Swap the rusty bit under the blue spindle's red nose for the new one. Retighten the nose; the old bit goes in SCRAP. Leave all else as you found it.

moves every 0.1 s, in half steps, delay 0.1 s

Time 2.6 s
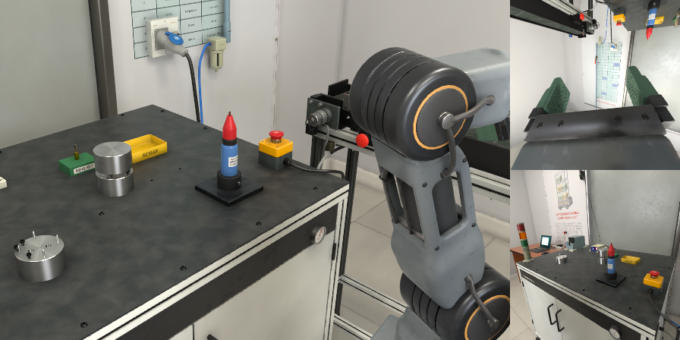C527 R605584462474542587408516464094e540550385

hold
R498500502500496498500
R492502506498490494500
R484506514496480486500
R477508521491468478500
R469512527491458472500
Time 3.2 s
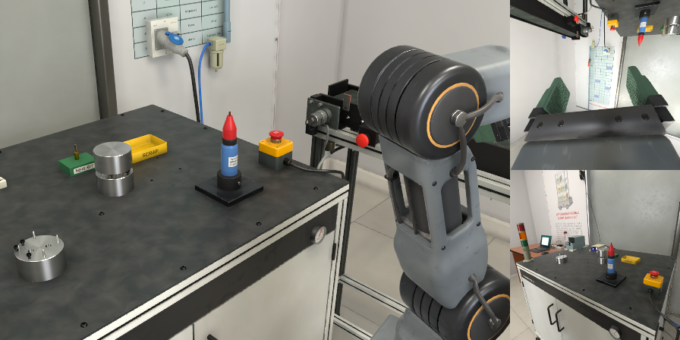C527 R602584464468546582414522454094e543549384

R461514531491448468500
R457516533493444464500
R459516531495442464500
R457514529497442466500
R457514531497442466500
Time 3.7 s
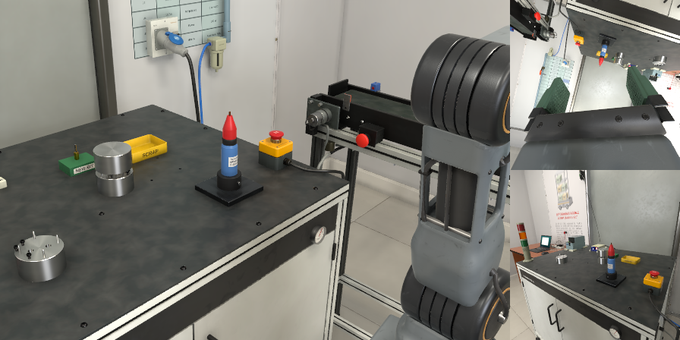C527 R592589473450565557457538418094e555545384

R457516531499440466500
R455516529501440468500
R455514529503442470500
R453514529503440470500
R451514529505438472500
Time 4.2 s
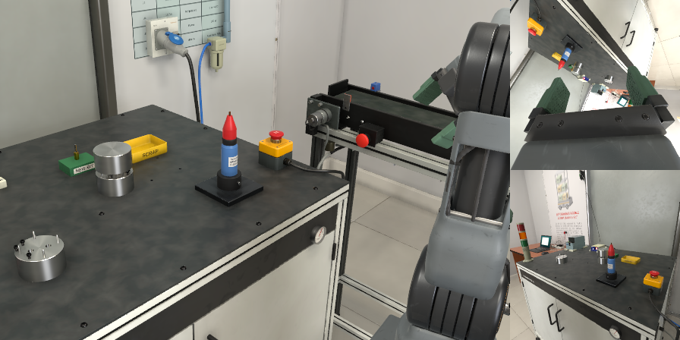C527 R579593481449582527520542412094e566543390

R449514529505440472500
R447512530507438472500
R445512530507438474466
R441512530507438476500
R437512528507438476500
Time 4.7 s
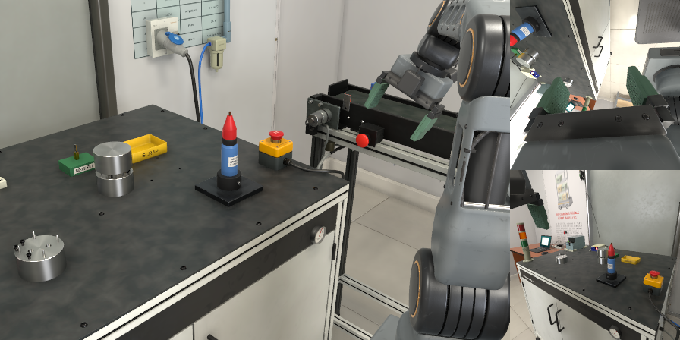C527 R565597489463593505575533443094e571543401

R435512526509440476500
R431512526509438476500
R427510524509438476500
R423508522509438476500
R426508516509444480500
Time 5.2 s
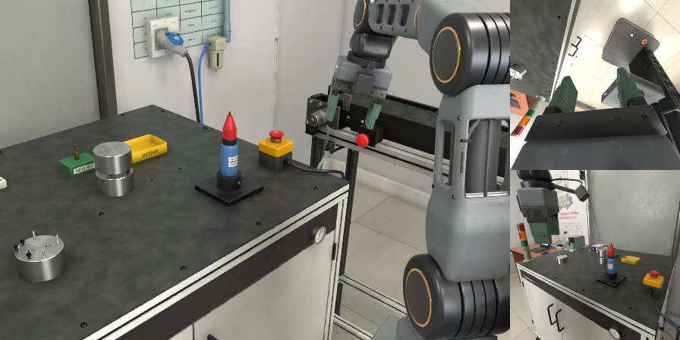C527 R546600497486599497599514498061e568544413

R430506512507450482500
R446504510506462486500
R464504505504474492500
R484502502504486496500
R494500500502496500500
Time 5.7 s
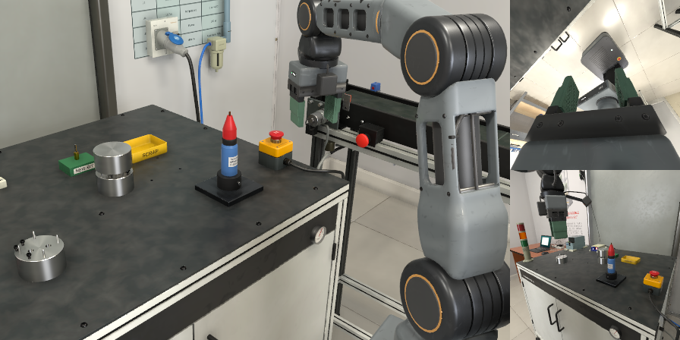C527 R531602499500600500594500535060e562546420

hold
hold
B501500500
B508500498
B519500495
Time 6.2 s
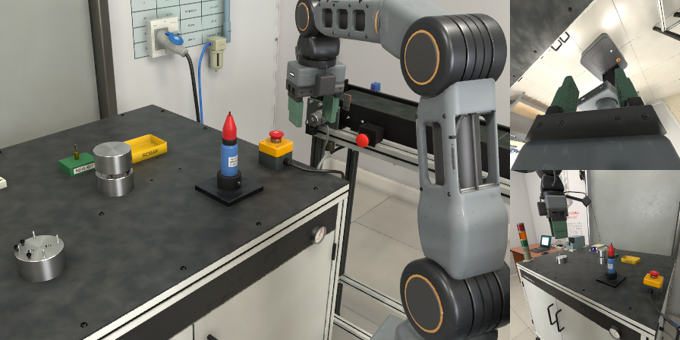C527 R531602500500600500593500536060e562546420

B531500492
B543500490
B552499488
B559499485
B563499485
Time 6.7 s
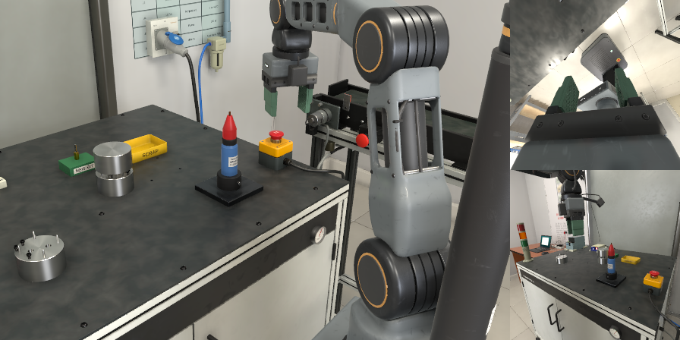C527 R518602515500600500595500532060e548546432

B564499486
B562499486
B558499487
B553499489
B543500491
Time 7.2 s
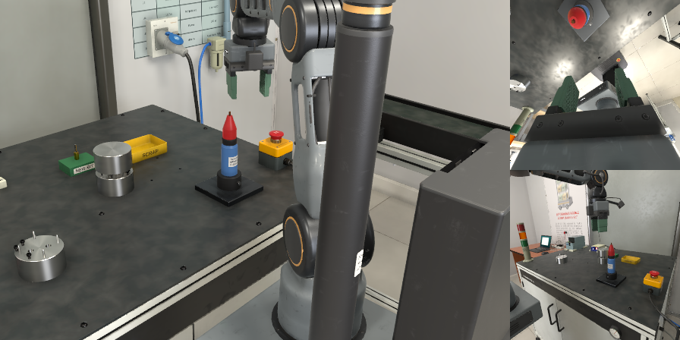C527 R499602539500600500596500527060e525546454

B531500494
B519500496
hold
hold
hold
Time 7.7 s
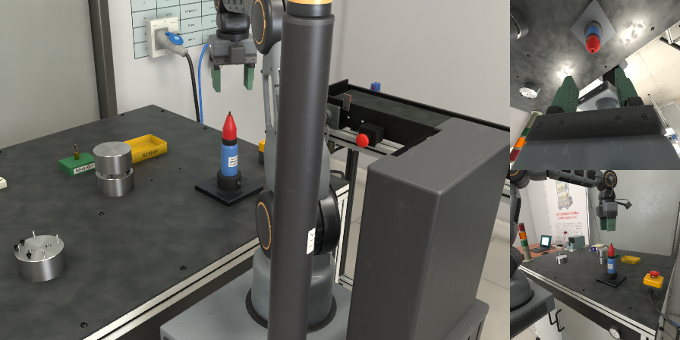C527 R492602547500600500597500526060e514546465

hold
hold
hold
R499510504
R495522509500500500488
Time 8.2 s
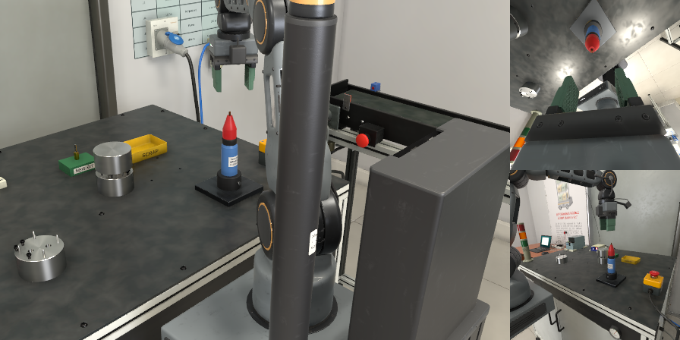C527 R492602547500600500597500526060e514546465

R494544515
R493564519
R493580519500498500500
R494584515
R495578509
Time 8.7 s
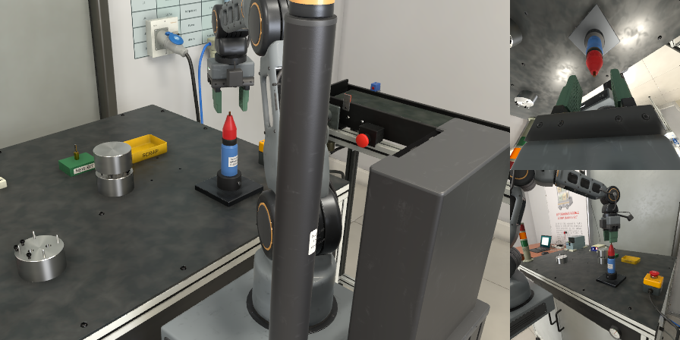C527 R491618551500600500596500526048e513548470

R498566502
R500546500
R500528500
R500512500
hold
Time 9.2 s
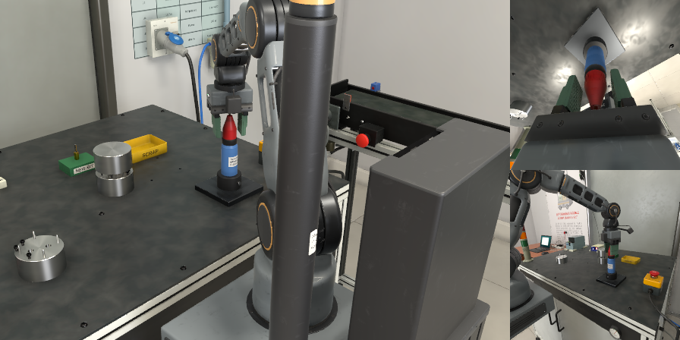C527 R490632552500600500596500526048e511550475

hold
R500500500
R500500500500500500460
R500500500500500500460
R500500500500500500460
hold
R500500500500500500460
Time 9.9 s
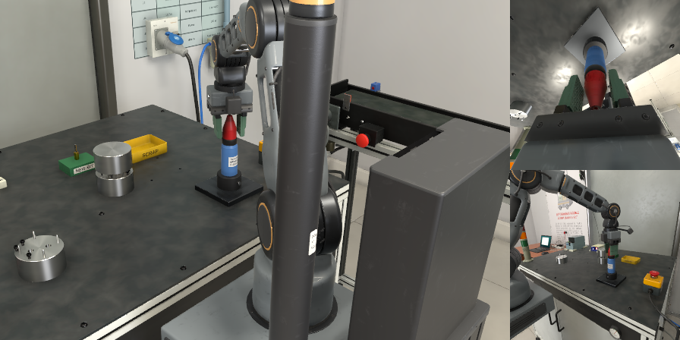C527 R490632552500600500596500526038e511550475

R500500500500500500466
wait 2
R498500498500496500500
R498500500500480500500
R498500500500458498500
R498500500500434498500
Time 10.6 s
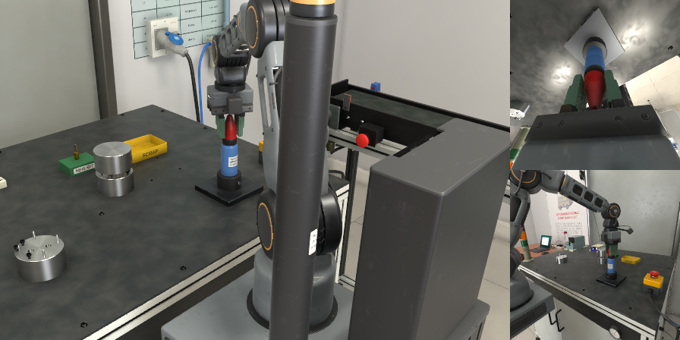C527 R491632552500600500595500531031e511550475

R498500500500414498500
R498500498500400498500
R498500498499396496500
R498500498501392496500
R498500498502392498500
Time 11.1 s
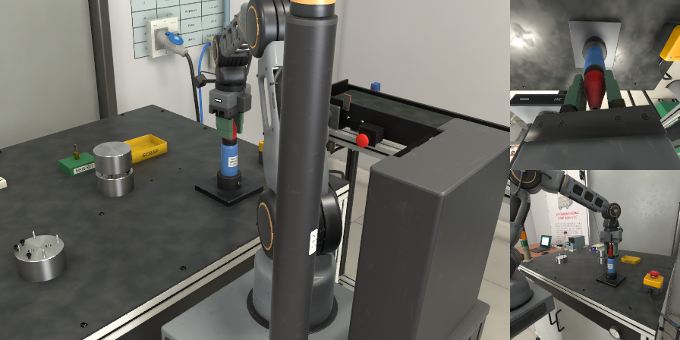C527 R491631552499600500545501589031e512551475

R498500498502392498500
R498500498502392498500
R498500498502392498500
R498500498502394498500
R498500498502394498500
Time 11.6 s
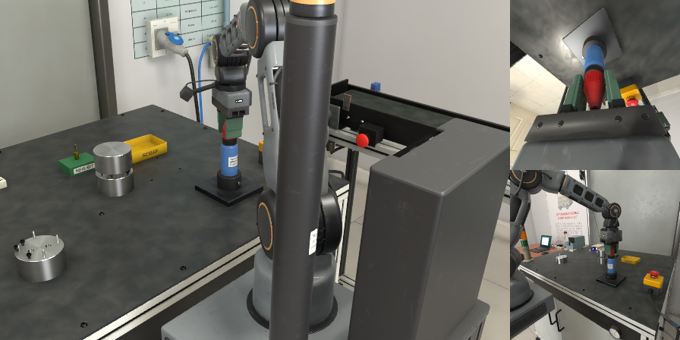C527 R491631552500600499449500586031e511551475

R497500496502394498500
R497500496502392498500
R497500496500398498510
R497500496500438498508
R499500496500476498500
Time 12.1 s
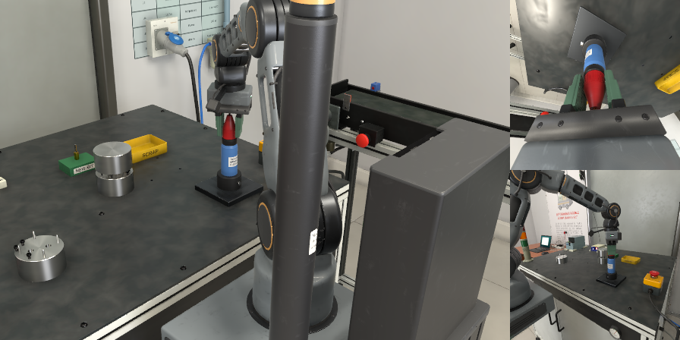C527 R491631552500600500400500506031e512551475

hold
hold
hold
hold
hold
R500500500500550502500
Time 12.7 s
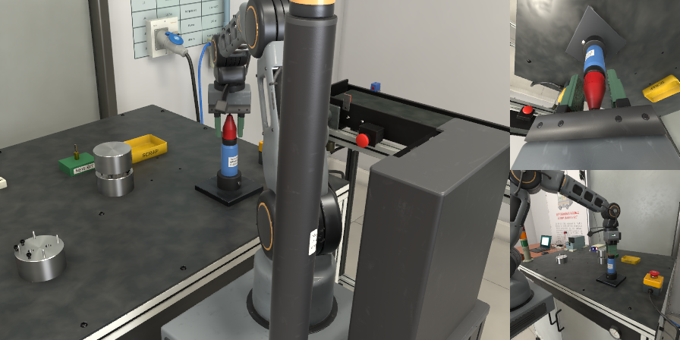C527 R490631552500600500400500495039e511550475

R500500502500600502500
R500500500500620502500
R500500500500618502500
R500500500500620502500
R500500500500618502500
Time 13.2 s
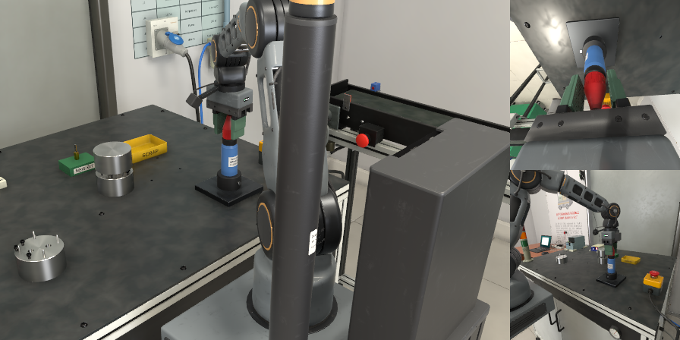C527 R490631552500600500428500570039e511550475

R500500500500618502500
R500500500500618502500
R500500500500618502500
R500500500498620502500
R500500500498618502500
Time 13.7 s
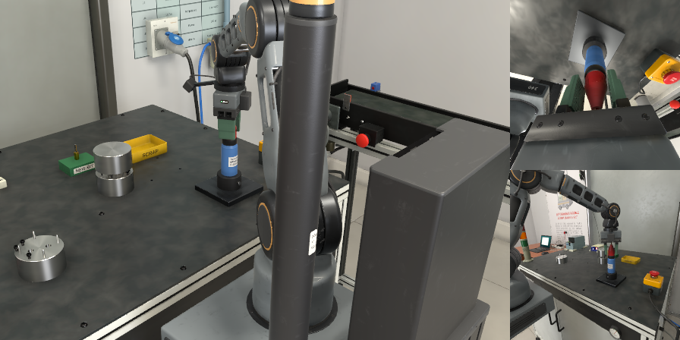C527 R491631552500600500531500595039e511550475

R500500500500620502500
R500500500500620502500
R500500500500620502500
R500500500500620502500
R500500500500618502500
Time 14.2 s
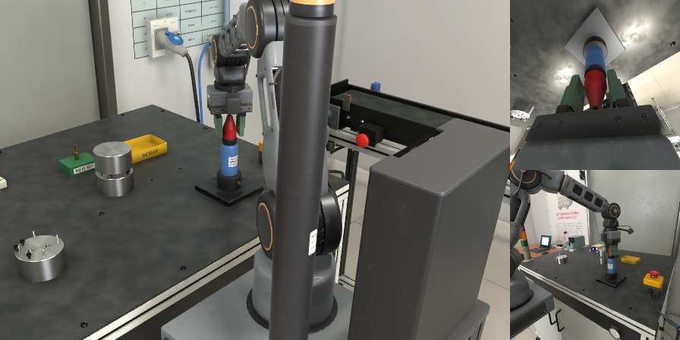C527 R490631552500600500599500513039e511551475

R500500500500620502500
R500500500500620502500
R500500500500618502500
R500500500500618502500
R500500500500618502500
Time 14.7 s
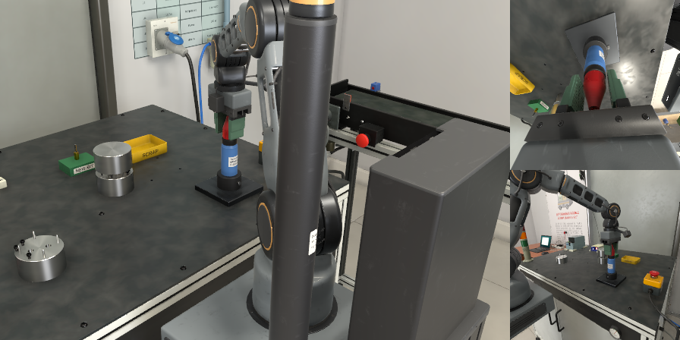C527 R490631552500600500555500416039e511551475

R500500500500620502500
R500500500500620502500
R500500500500620502500
R500500500500620502500
R500498500500610502461
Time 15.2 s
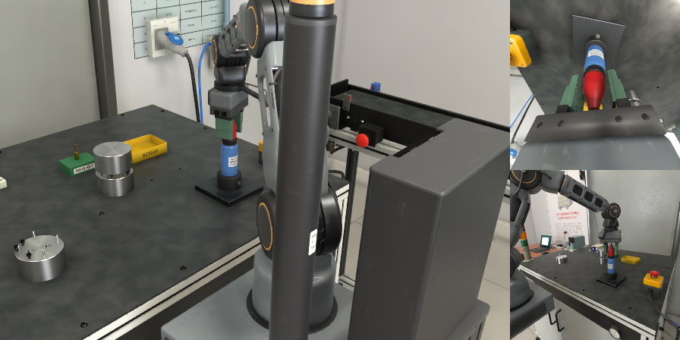C527 R490631552500600500449500414039e511551475

R500498500500568502500
R500500500500526500500
hold
hold
hold
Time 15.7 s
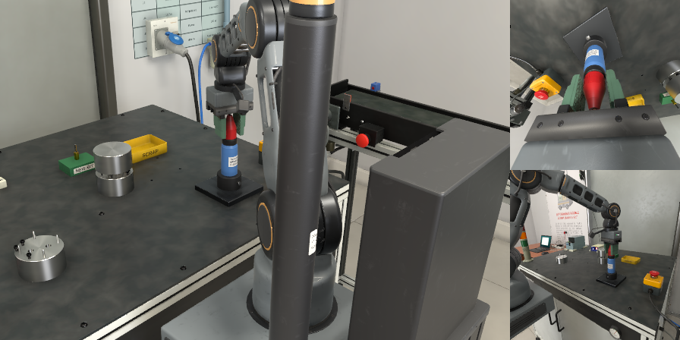C527 R491631552500600500412500453032e511551475

hold
hold
R498500500500450500500
R498500500500400498500
R498500498500380498500
R498500498500380498500
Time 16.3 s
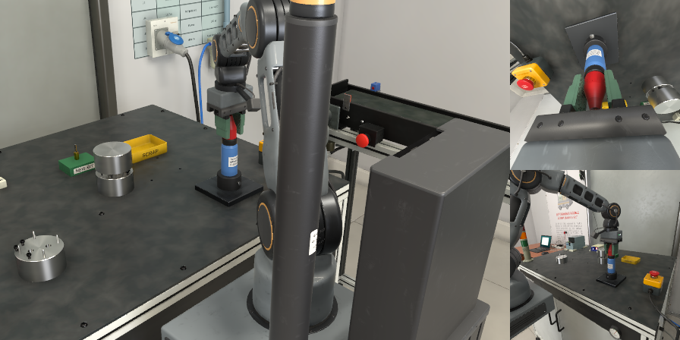C527 R491631552500600500434500425031e512551475

R498500498502380498500
R498500498502380498500
R498500498502378498500
R498500498502378498500
R498500498502380498500
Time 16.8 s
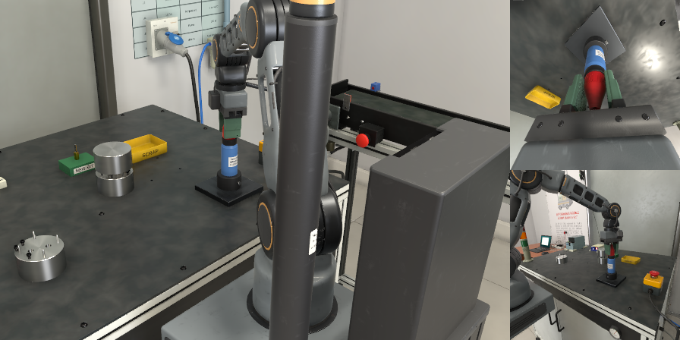C527 R491631552500600499539500408031e512551475

R498500498502378498500
R497500496500378498500
R497500496500378498500
R497500496500380498500
R499500496501380496500
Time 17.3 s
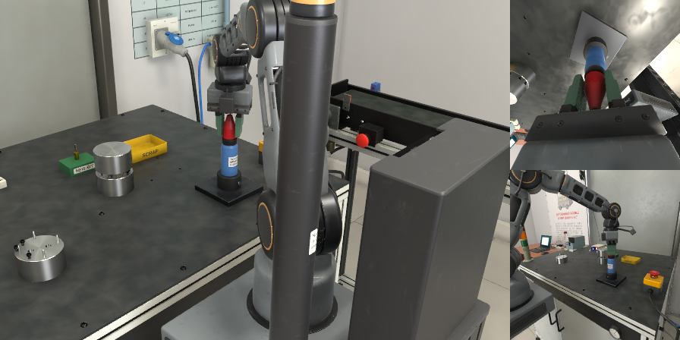C527 R491631552499600500600501496031e512551475

R499500496501380496500
R499500496499378496500
R500500498499378496500
R500500498501378496500
R500500498502380498500
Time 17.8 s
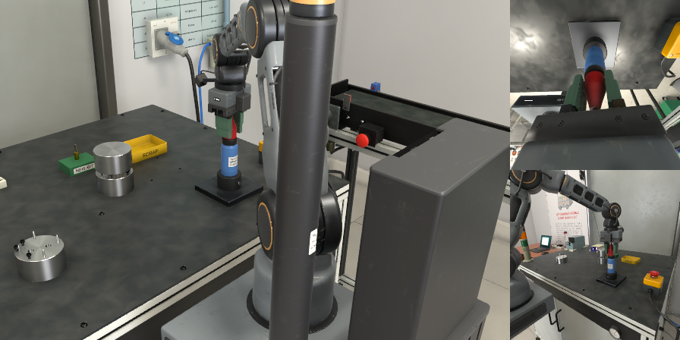C527 R490631552499600499547501588031e512551475

R500500498502380498500
R500500498502380498500
R500500498504380497500
R500500498502378498500
R500500498502378498500
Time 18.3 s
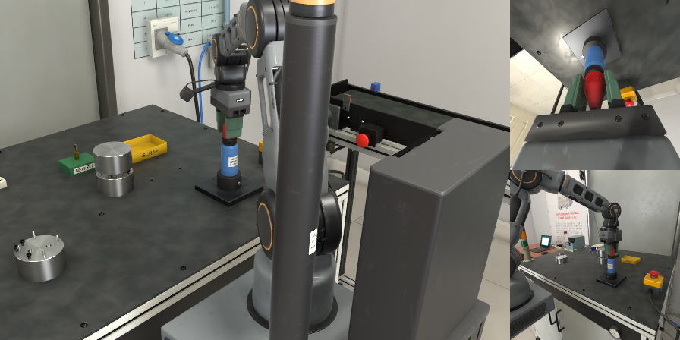C527 R490631552500600499442500582031e511551475

R500500498502380498500
R500500498502386498510
R498500498500430498508
R498500498500472498500
hold
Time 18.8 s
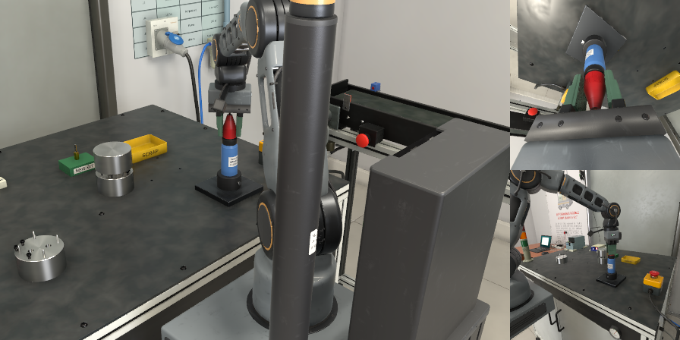C527 R491631552500600500400500498031e512550475

hold
hold
R502500502
hold
hold
R500500500
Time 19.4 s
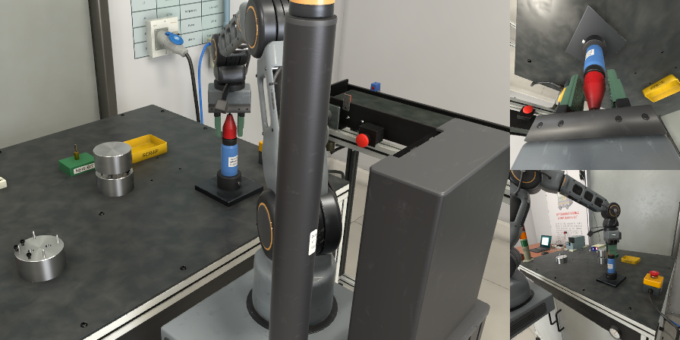C527 R490631552500600500400500496039e511550475

hold
R500500500500508500500
R500500500500550502500
R500500500500594502500
R500500500500616502500
R500500500500620502500
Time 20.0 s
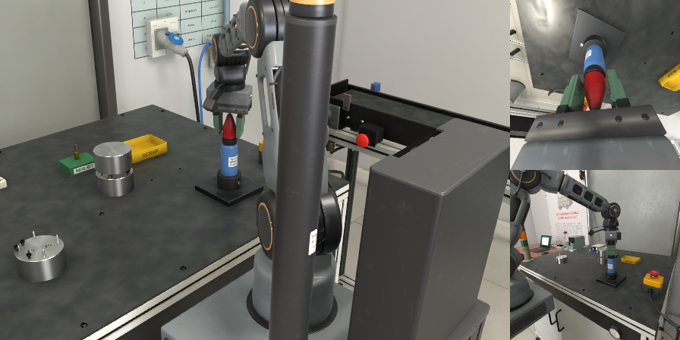C527 R490631552500600500405500531039e512550475

R500500500500620502500
R500500500500620502500
R500500500500620502500
R500500500500618502500
R500500500498618502500
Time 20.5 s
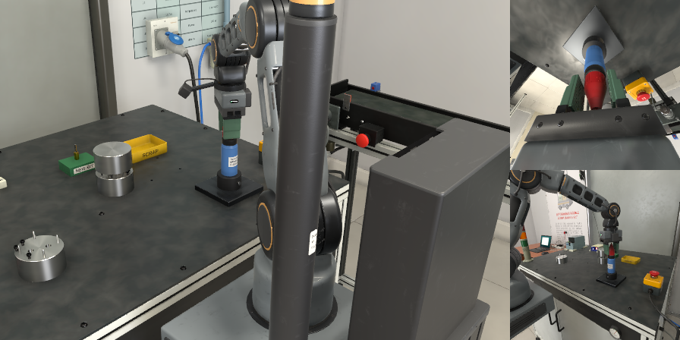C527 R490631552500600500487500599039e511550475

R500500500498620502500
R500500500500620502500
R500500500500618502500
R500500500500618502500
R500500500500620502500
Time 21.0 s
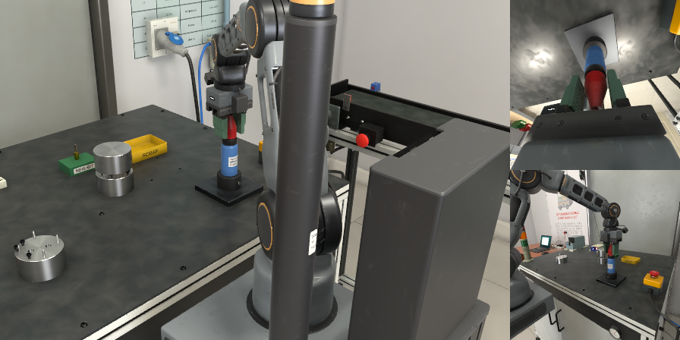C527 R490631552500600500584500555039e511550475

R500500500500620502500
R500500500500620502500
R500500500500620502500
R500500500500620502500
R500500500500620502500
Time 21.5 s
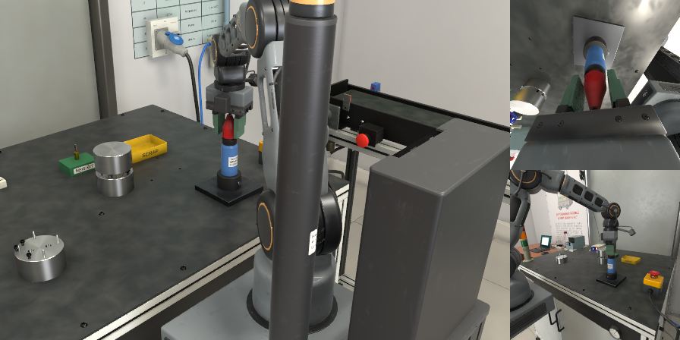C527 R490631552500600500586500449039e511551475

R500500500500618502500
R500500500500618502500
R500498500500618502500
R500500500500618502500
R500500500500620502500
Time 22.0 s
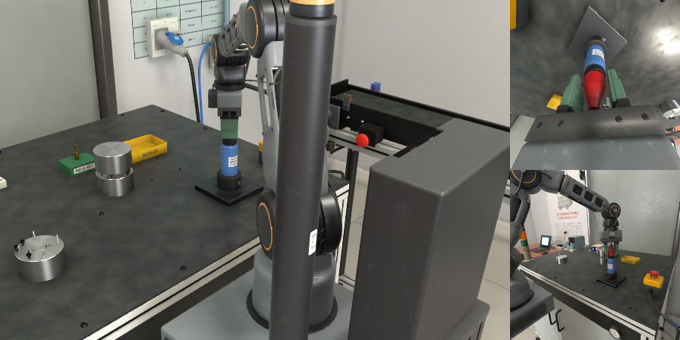C527 R490631552500600500491500400039e511551475

R500500500500620502500
R500500500500610502461
R500500500500570502500
hold
hold
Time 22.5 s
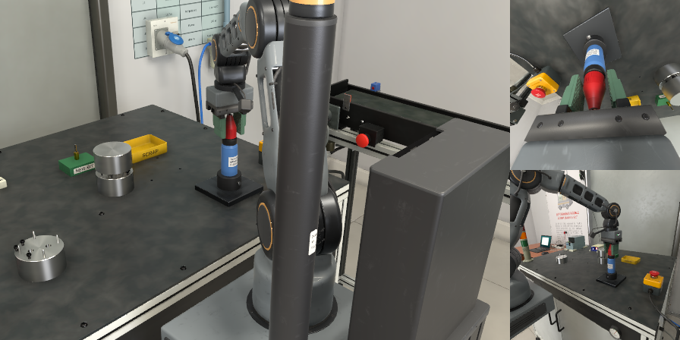C527 R490631552500600500413500451039e512550475

hold
hold
hold
hold
R498500498500450498500
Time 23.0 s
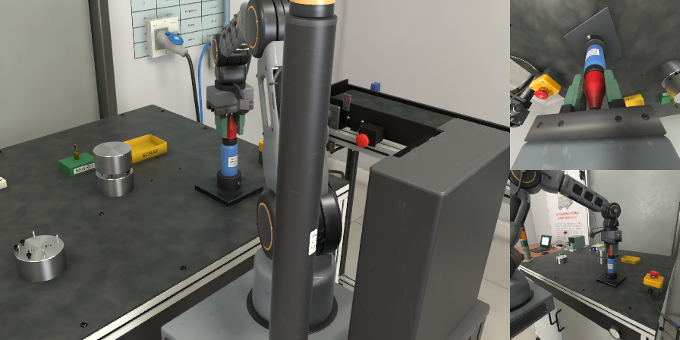C527 R491631552500600500412500452031e512550475

R498500498500400498500
R498500498500382498500
R498500498501380496500
R498500498501380496500
R498500498501380496500
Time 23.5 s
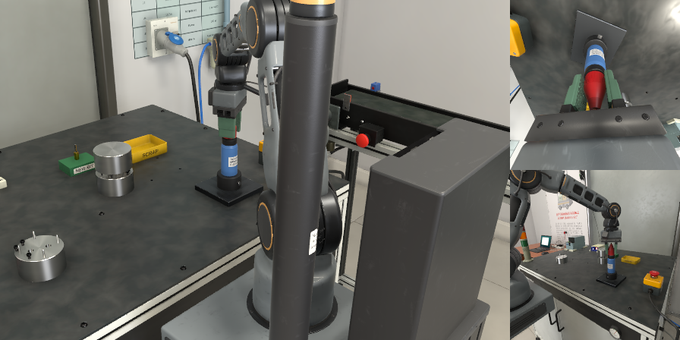C527 R491631552499600499484499401031e512550475

R498500498502380498500
R498500498502378498500
R498500498502378498500
R498500498502378498500
R498500498500380498500
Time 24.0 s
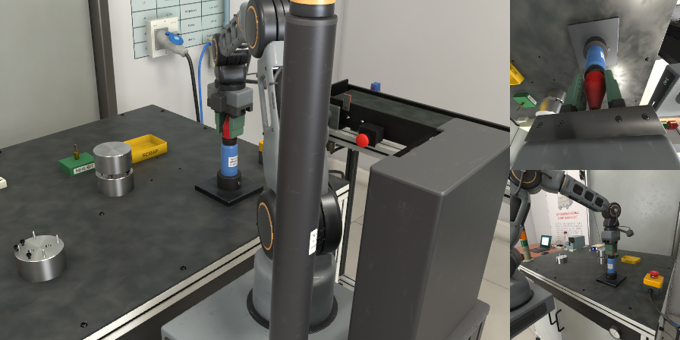C527 R491631552500600500582500443031e511551475

R498500498500378498500
R497500496500378498500
R499500496502378498500
R500500498501380496500
R500500498501380496500
